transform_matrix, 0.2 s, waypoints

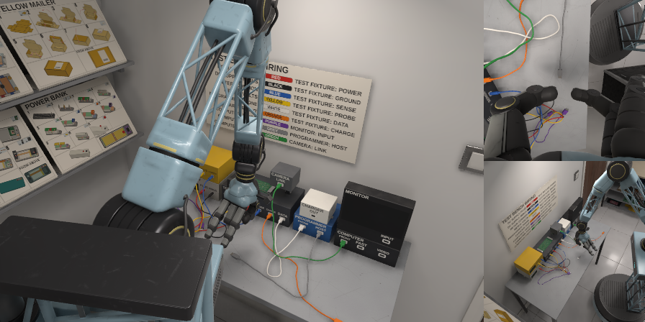R 530 -105 161, -9 5 -100, -86 50 10, 22, tips 0 -24 158, 30 119 162, 0 22 160, -30 125 157. Base. Camera -403 -237 975, 85 12 -52, 15 -99 2
matrix: -0.500 -0.862 -0.087 0.530 -0.866 0.498 0.046 -0.105 0.003 0.098 -0.995 0.161; gripper: 0.022; thumb: 0.000 -0.024 0.158; index: 0.030 0.119 0.162; middle: 0.000 0.022 0.160; ring: -0.030 0.125 0.157
base: 0.000 0.000 0.000

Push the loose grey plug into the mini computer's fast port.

matrix: -0.498 -0.863 -0.084 0.530 -0.867 0.496 0.044 -0.105 0.004 0.095 -0.995 0.131; thumb: 0.000 -0.024 0.157; index: 0.030 0.124 0.157
